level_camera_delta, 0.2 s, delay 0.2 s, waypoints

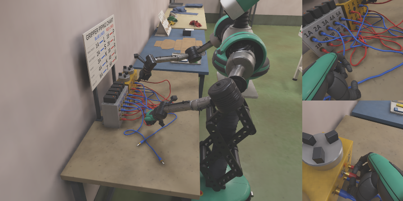R -92 715 1404, -49 86 -12, 16 23 96, 0, tips 17 38 106, 18 61 108, 6 45 63, -10 43 56, -22 42 51. L 32 757 984, 24 94 25, 72 0 -69, 13, tips 18 -28 106, 17 -67 108, 6 -43 74, -10 -40 66, -22 -39 60. Base. Camera 818, 0 53 85, 100 0 0

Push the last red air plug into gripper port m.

R490500502501503501500t504520487i504481487m500500500r499500499l501500499 L500500500500499501501t500500500i500500500m500500500r500500500l500500499 B500499500
